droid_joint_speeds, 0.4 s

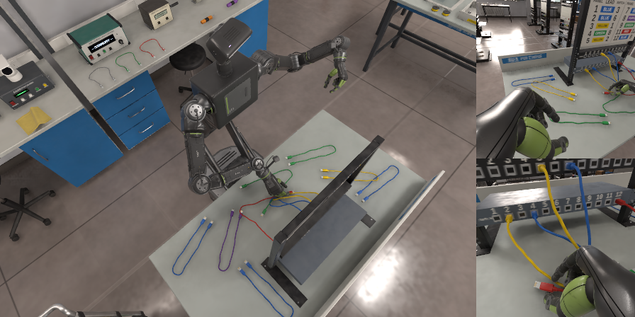R joints 51 37 -90 109 -2 -67 139, 496 -62 37, 36 52 -77, 84 -54 3, 10, tips 15 29 124, 16 65 125, 6 44 74, -10 40 66, -21 39 59. L joints -3 54 47 104 102 -102 11, 332 417 287, -11 -63 -77, -99 16 0, 14, tips 15 -27 124, 15 -67 126, 6 -43 74, -10 -41 66, -22 -40 59. Torso joints 451. Base. Camera 767 -560 1322, -39 31 -87, 69 72 -6

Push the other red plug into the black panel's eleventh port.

[0.04, -0.21, -0.09, -0.35, -0.10, 0.18, 0.01, 0.90, -0.002, -0.011, 0.005, -0.003, 0.004, 0.003, 0.000, 0.000, 0.002, 0.000, 0.000, 0.002, -0.001, 0.001, 0.003, 0.00, 0.01, 0.00, 0.01, 0.01, 0.00, 0.01, 0.85, 0.000, 0.000, 0.000, 0.000, 0.000, 0.000, 0.000, 0.000, 0.000, 0.000, 0.000, 0.000, 0.000, 0.000, 0.000, -0.004, 0.000, 0.000, 0.000]
